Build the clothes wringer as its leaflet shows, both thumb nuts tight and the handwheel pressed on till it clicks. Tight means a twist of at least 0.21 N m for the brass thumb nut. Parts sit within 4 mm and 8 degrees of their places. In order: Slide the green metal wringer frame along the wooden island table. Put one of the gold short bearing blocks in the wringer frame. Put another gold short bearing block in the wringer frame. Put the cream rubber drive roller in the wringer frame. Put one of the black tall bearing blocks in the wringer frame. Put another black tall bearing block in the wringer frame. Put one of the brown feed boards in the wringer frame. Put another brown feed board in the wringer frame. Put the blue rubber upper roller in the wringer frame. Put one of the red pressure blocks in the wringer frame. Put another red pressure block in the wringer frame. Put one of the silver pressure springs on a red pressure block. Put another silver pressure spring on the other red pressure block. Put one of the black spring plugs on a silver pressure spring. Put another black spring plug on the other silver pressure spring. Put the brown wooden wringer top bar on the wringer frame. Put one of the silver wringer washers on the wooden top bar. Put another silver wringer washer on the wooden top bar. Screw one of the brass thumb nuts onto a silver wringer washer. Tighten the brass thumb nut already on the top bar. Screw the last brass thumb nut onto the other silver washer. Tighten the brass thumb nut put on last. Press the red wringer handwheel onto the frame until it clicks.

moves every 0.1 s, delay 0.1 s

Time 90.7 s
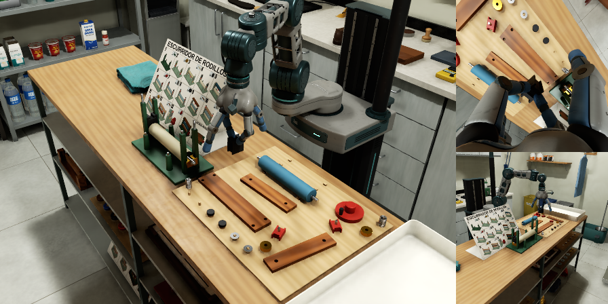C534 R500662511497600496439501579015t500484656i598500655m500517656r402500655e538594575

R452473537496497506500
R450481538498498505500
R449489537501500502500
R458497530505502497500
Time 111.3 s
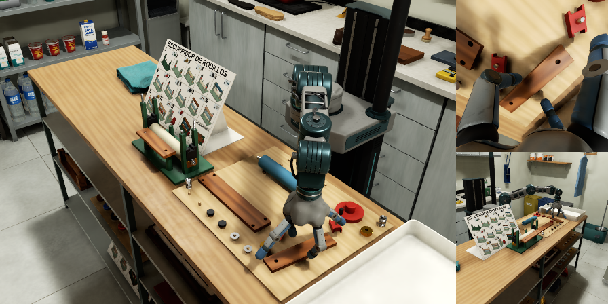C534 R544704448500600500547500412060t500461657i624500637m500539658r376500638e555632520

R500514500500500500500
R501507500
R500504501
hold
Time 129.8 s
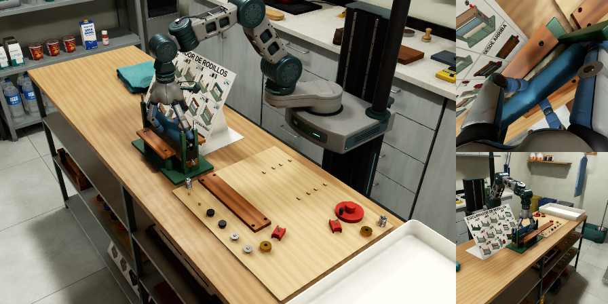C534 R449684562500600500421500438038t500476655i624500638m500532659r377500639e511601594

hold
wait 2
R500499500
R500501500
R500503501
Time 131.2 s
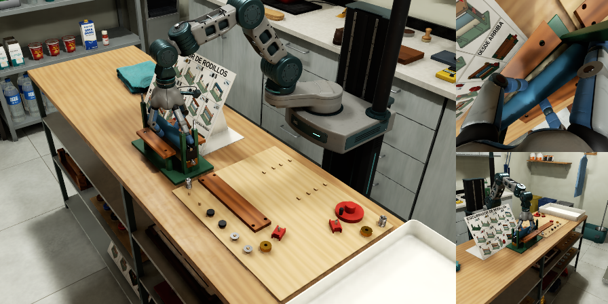C534 R449688561499600500421499438038t500476655i624500639m500532659r377500639e510601594

hold
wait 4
R500500500t500509496i501500500m500488496r501500501
Rt500499500m500499500r499500500
Rt500498500m500502500
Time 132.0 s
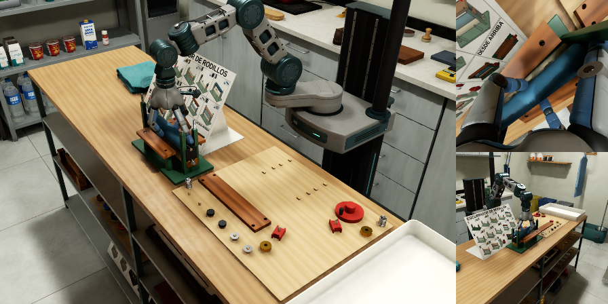C534 R449688561499600500421499438038t500476655i624500638m500533659r377500638e510601594

Rt500496500m500504500
Rt500491501m500507499r499500499
Rt500489502m500505499
Rt500492502m500502499r501500500
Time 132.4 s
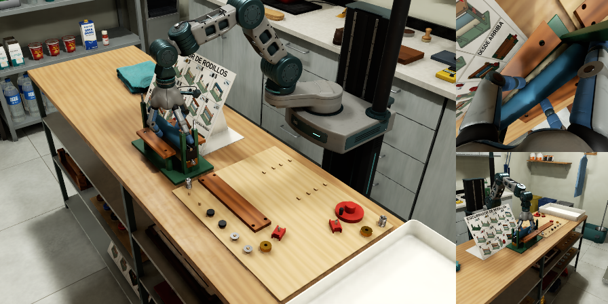C534 R449688561499600500421499438051t500468656i624500638m500538659r375500638e510601594

Rm500499499
R500494501
R500483500
R501471500r501500501
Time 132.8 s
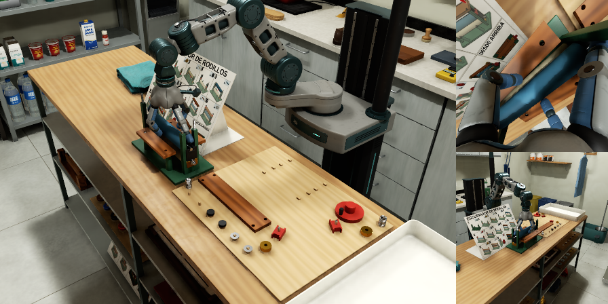C534 R449686562500600500421499438057t500463657i624500638m500539658r377500638e510601594

R501465500r499500500
R500463500i501500499
R500464500i500500499
R500471500i499500500
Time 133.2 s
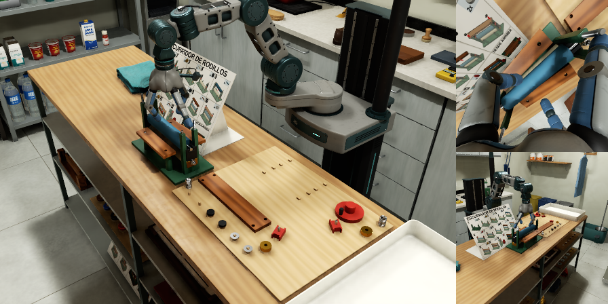C534 R449671561499600499421499438057t500463657i624500638m500538658r376500638e513599595

R500480500i499500500
R500489499
Ri499500501
Ri499500502
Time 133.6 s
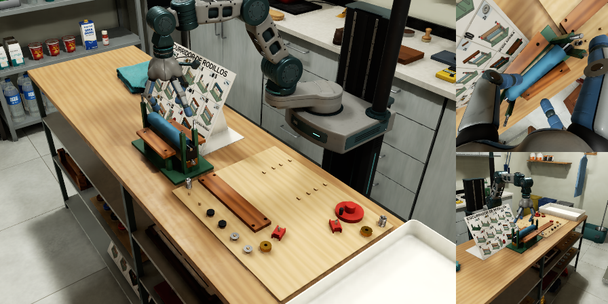C534 R449664561499600499421499438057t500463657i623500638m500538658r376500638e514599595

hold
Ri501500499
R502494498499499502500t500505500m500495500
R506484494498499505500
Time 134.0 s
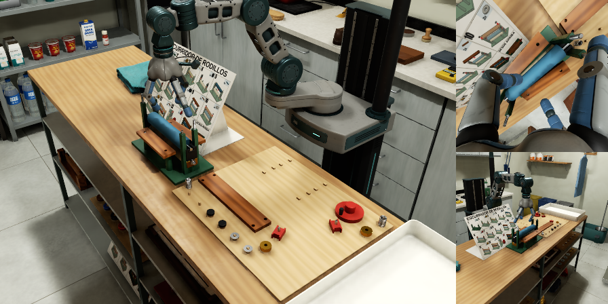C534 R449664561499600499421499438057t500463657i623500639m500538658r376500638e513599595

R515481484497501507500t500505500m500495500
R528489468497504506500t500504500m500495500
R537498457497507502500t500503499m500495498
R540503451498510499500t500511496i497500502m500483494r503500503
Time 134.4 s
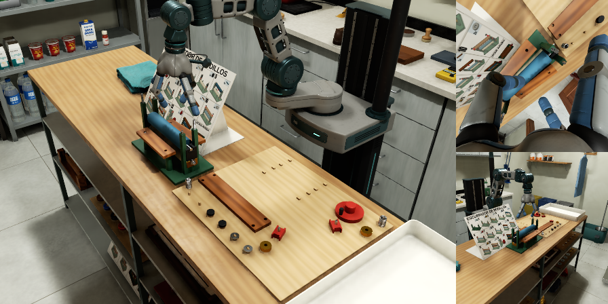C534 R457658552491599495420490441044t500469657i624500638m500532657r376500638e522595595

R540507451500512497500t500503499i499500500m500495499r501500500
R540512452501512495500t500507497i497500503m500489496r503500502
R540517452501512495500t500495502i502500498m500507503r499500499
R539519453502512495500
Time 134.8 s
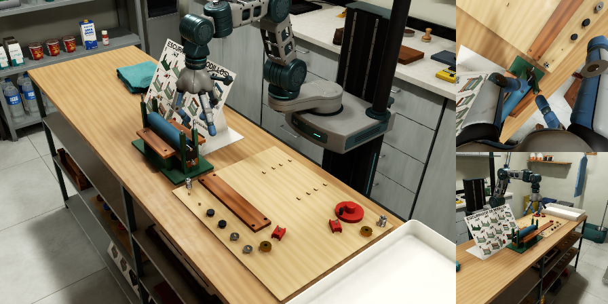C534 R475662531495600497410494456026t500477655i622500640m500521654r378500640e529594586

R539520453502513496500
R539521453501515497500t500498501
R539522454500517498500e508507471
R539521454500519499500e509508470
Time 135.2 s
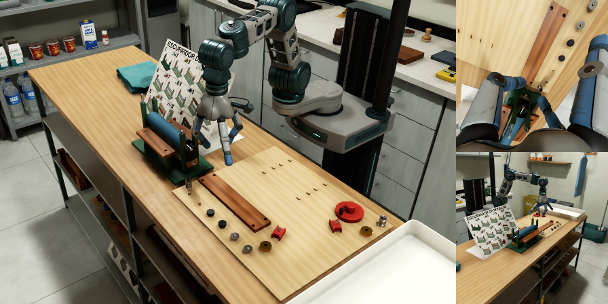C534 R492671511499600500403499476039t500471657i624500638m500529657r376500638e532596572

R539521454500521500500e512509468
R539522454499523500500
R539522454499524500500
R539521454499524500500
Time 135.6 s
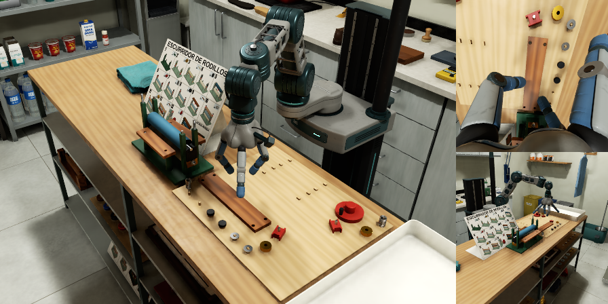C534 R509680491500600500400500509040t500471657i624500638m500529657r376500638e537600558

R539521454499523500500
R538521454499523501500
R534523459499520501500
R527526468499512500500
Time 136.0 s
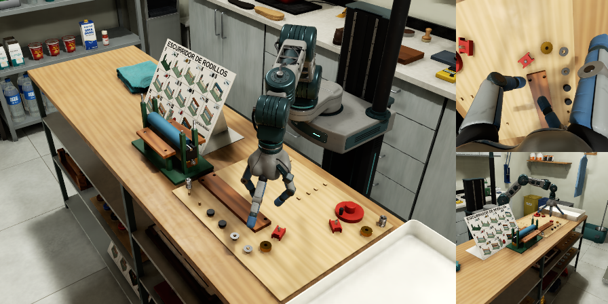C534 R525690472500600501409499542040t500470657i624500638m500529657r376500638e545608541

R516524481499505500500
R506518492
R501511498
R499506500
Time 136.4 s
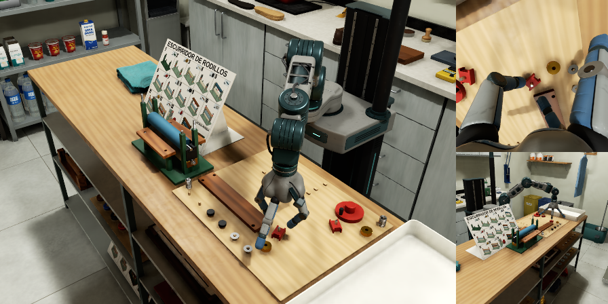C534 R532699465499600500413499549040t500470657i624500638m500529657r376500638e549614532

hold
hold
hold
hold
R500507501
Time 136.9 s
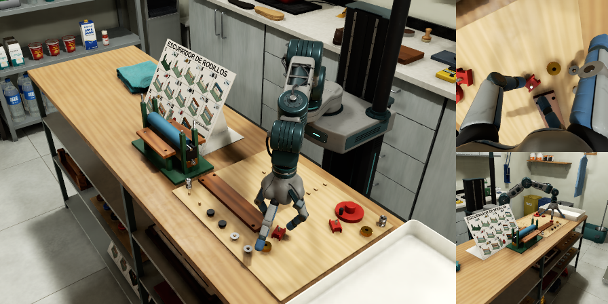C534 R531700465499600500413500548040t500470657i624500638m500529657r376500638e549615532

R500514501500499499500
R500517501
R500516501
R501513501
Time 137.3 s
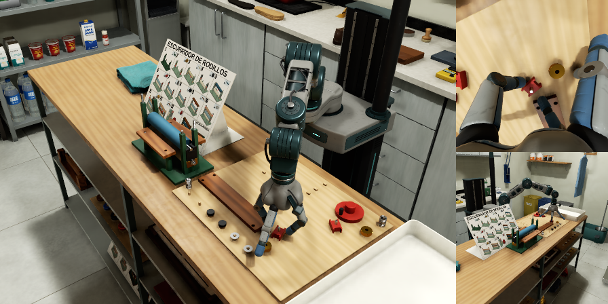C534 R531705465500600500412500548040t500470657i624500638m500529657r376500638e548616531

R500509500
R500504500
R500501500
hold
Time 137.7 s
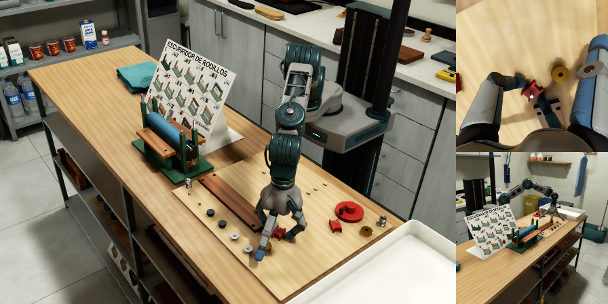C534 R532709465500600500412500548040t500470657i624500638m500529657r376500638e548617530

hold
Rt500511500m500489500
hold
Rt500503500m500497500
Rt500505497i499500501m500491496r502500502
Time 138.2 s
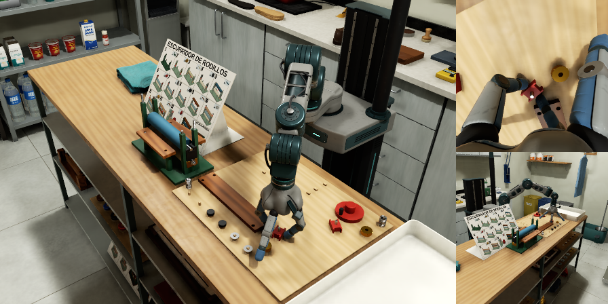C534 R532709465500600500412500548025t500479658i624500638m500522657r376500638e548617530

Rt500512494i496500504m500481490r506500505
Rt500520490i493500506m500471483r507500506
Ri493500506r507500506
Ri493500505r507500505
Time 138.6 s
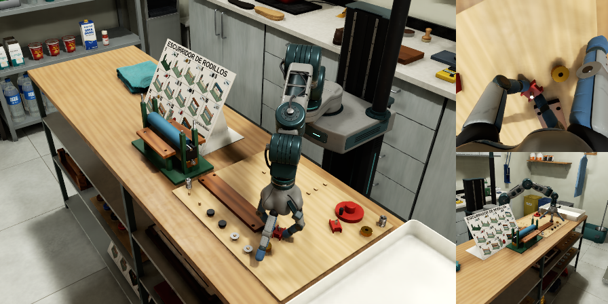C534 R532709465500600500412500548019t500481656i621500641m500519656r381500642e548617530

Rt500517491i493500505r507500505
Ri493500505r507500505
Ri493500505r507500505
R499493501i493500505r507500505
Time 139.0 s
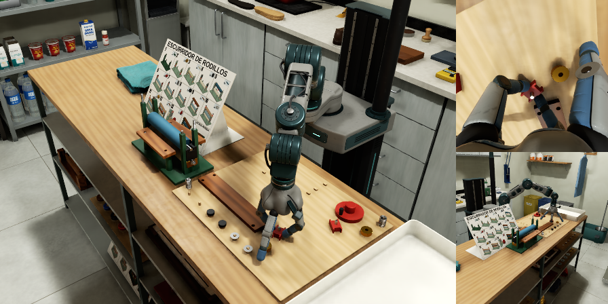C534 R532709465500600500412500548019t500481656i612500648m500519656r389500648e548617530

R498480503i493500504r505500503
R491468510r501500500
R481462522500501500500
R473460532i496500502r501500500
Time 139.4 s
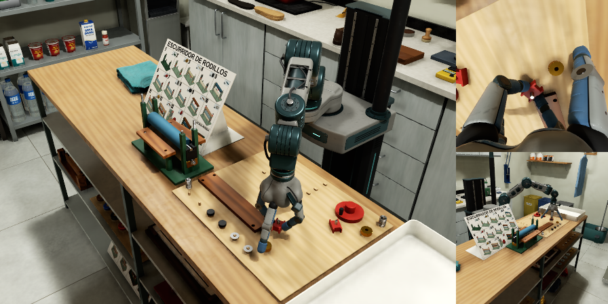C534 R530701467500600499412500547019t500481656i604500653m500519656r395500653e548613533

R469460537i496500502r505500502
R468460539
R467460540i497500501r506500503
R467460540501501500500
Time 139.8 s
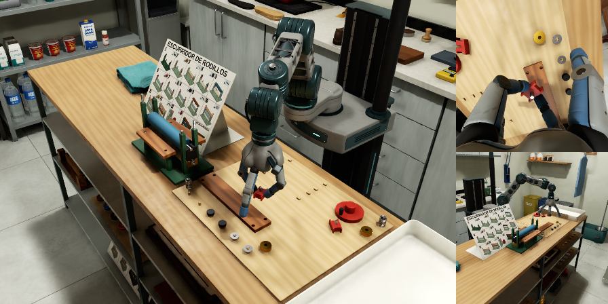C534 R518684481500600499412501548019t500481656i600500655m500519656r399500654e543603548

R467461540500502501500e490487535
R466463541498503502500
R464467543497504503500
R463473545497505503500
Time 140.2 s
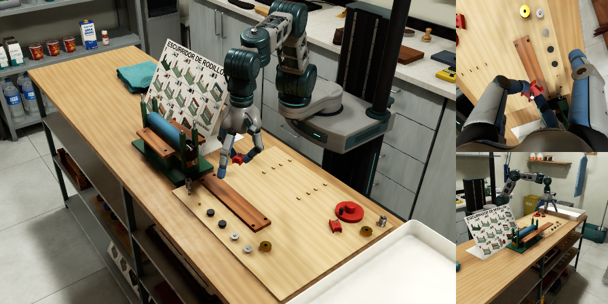C534 R503668498498600497414500550019t500481656i598500655m500519656r402500656e539597563

R462480546498506503500
R459487549499507502500
R459493549500507502500
R459497549500507501500
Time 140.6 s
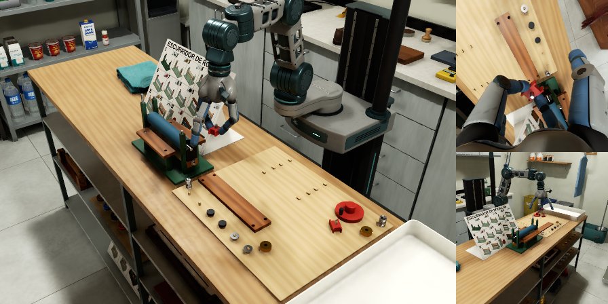C534 R487658518494600493418499558019t500481656i598500655m500519656r402500656e537593578

R459499549500507501500
R458500550501507501500
R459500549501507501500
R459500549501506501500
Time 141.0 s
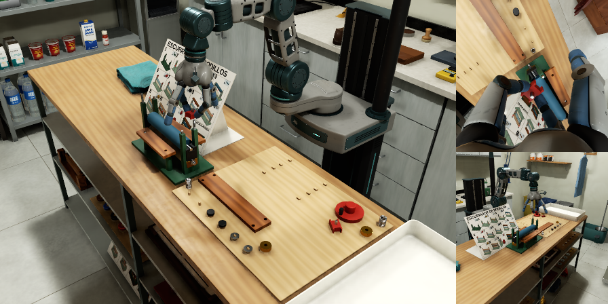C534 R469658539492599494425498566019t500481656i598500655m500519656r402500656e531592587

R459500550500506502500
R459500550500506502500
R459500549500506503500
R459500549501506502500
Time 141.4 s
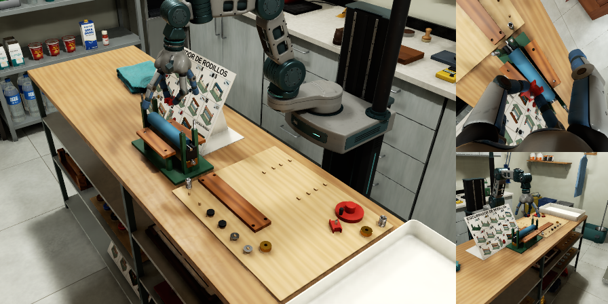C534 R451658560489599495431496572019t500481656i598500655m500519656r402500656e523594594

R459500549501506501500
R463502543501506497500
R470505533503505490500
R480513521503503489500
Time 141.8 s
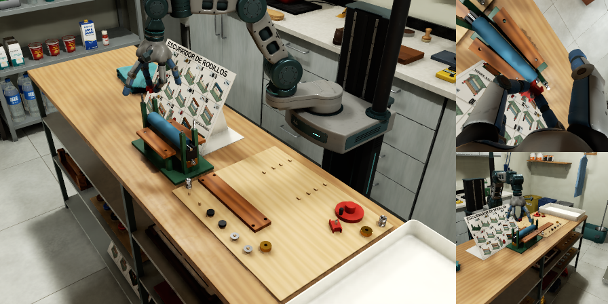C534 R434658580490599497437496578019t500481656i598500655m500519656r402500656e510599600

R491523508502502494500
R500523501
R502515499500500500500
R500509498
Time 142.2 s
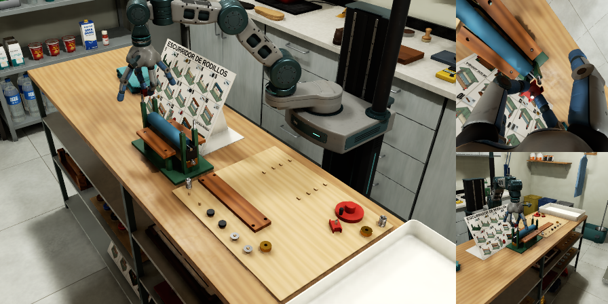C534 R429665586500600500440500580019t500481656i598500655m500519656r402500656e499607600

R500505499
hold
hold
hold
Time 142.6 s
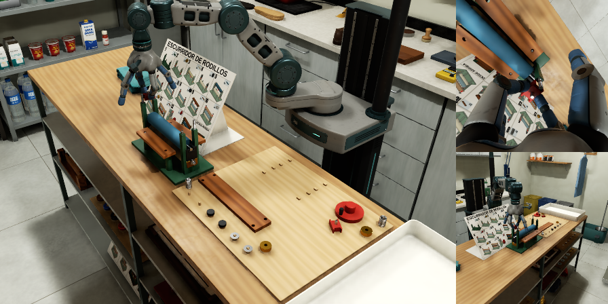C534 R429668586500600500440500580019t500481656i598500655m500519656r402500656e500607600

hold
R500501500
R499502499500499500500
R499504499
R500504499
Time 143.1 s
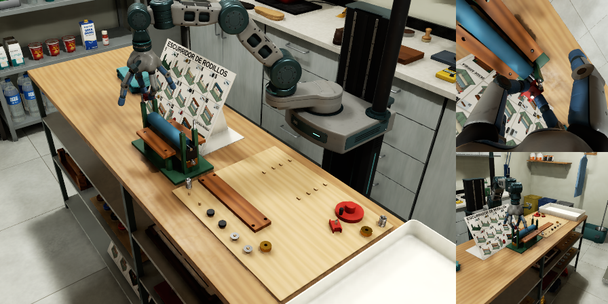C534 R429669586500600500439500579019t500481656i598500655m500519656r402500656e500607600

R500504500
R500505500
R500506500
R500505500
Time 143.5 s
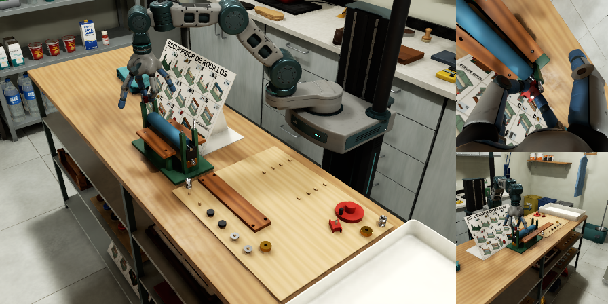C534 R429671585500600500439500579019t500481656i598500655m500519656r402500656e500607600

R500503500
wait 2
R500500500
hold
R500505500
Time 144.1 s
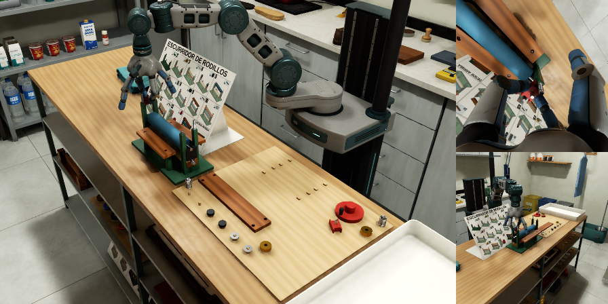C534 R429672585500600500439500579019t500481656i598500655m500519656r402500656e500607600

R500515500
R500520500
R500517500
R501510500
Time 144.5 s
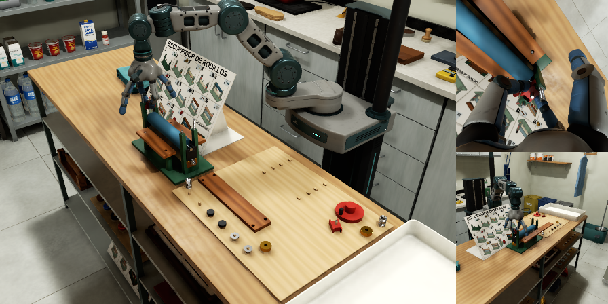C534 R429677585500600500439500579019t500481656i598500655m500519656r402500656e499607600

R501504500
R500501500
hold
hold
Rt500508496m500485492
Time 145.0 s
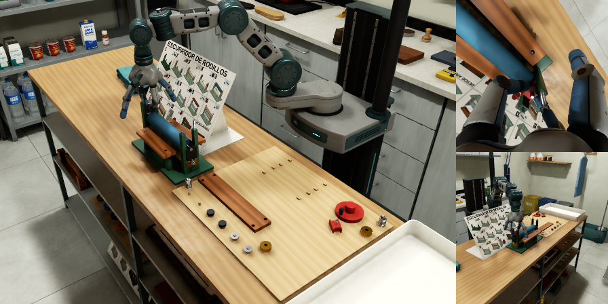C534 R429680585500600500439500579019t500481656i598500655m500519656r402500656e499607600

Rt500499500m500499500
Rt500498500m500502500
Rt500497500m500504500
Rt500493500i507500496m500507500r492500496
Rt500492500i516500491m500508500r485500491
Rt500495501i518500489m500506501r485500491
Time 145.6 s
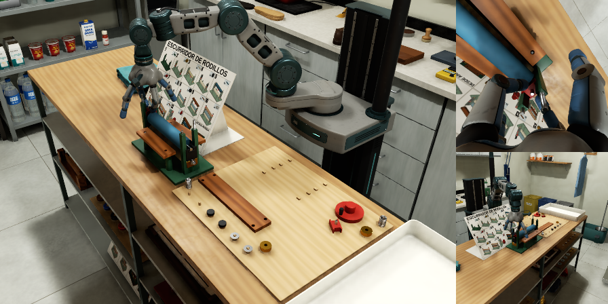C534 R429680585500600500439500579028t500476656i599500655m500524657r401500655e499607600

Rt500498501i513500491r486500490
R500493500i511500491r489500492
R500480500i508500493r491500493
R500467500i505500496r494500495
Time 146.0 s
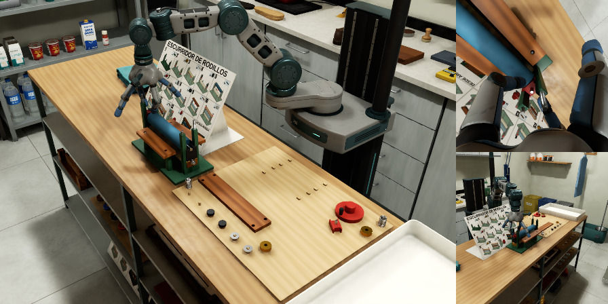C534 R429679585500600500439500579039t500471657i618500643m500529657r383500644e499607600

R500459500r495500496
R507464494499499503500i501500499
R520476484498497509500i502500499
R534486474498495511500
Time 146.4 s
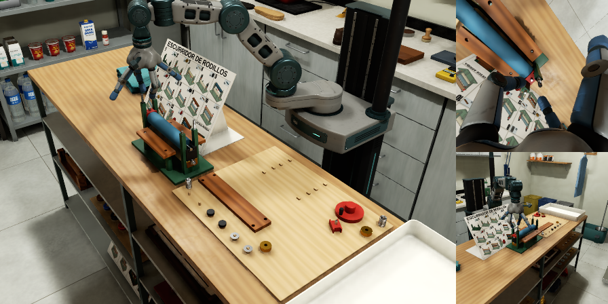C534 R430664585498600499439499579040t500471657i623500639m500529657r376500638e502605600

R544493466499493505500
R548499461500492498500
R549502459501491495500
R551503459502491494500
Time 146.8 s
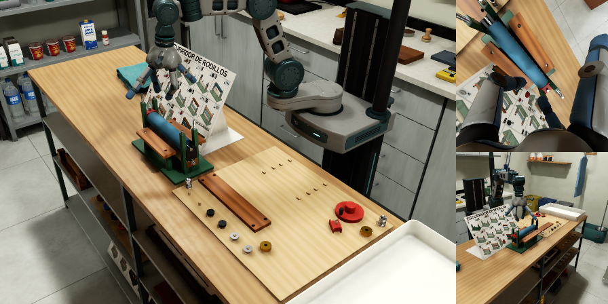C534 R447661571490599497432496573040t500471657i624500638m500529657r376500638e521594597

R550505459502490494500
R549508459502490495500
R549511459502490496500
R550512459502489497500
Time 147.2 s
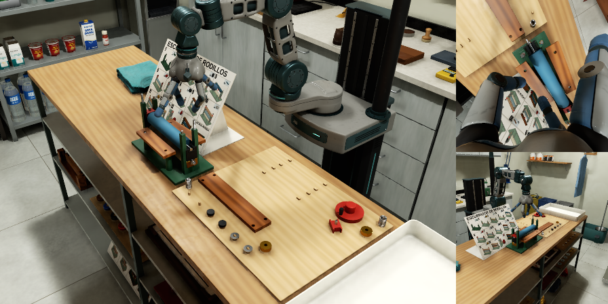C534 R468663554497600499422499562040t500471657i624500638m500529657r376500638e532592591

R550513460501488498500
R549514460500489499500
R549514460499489500500
R549514460499489500500
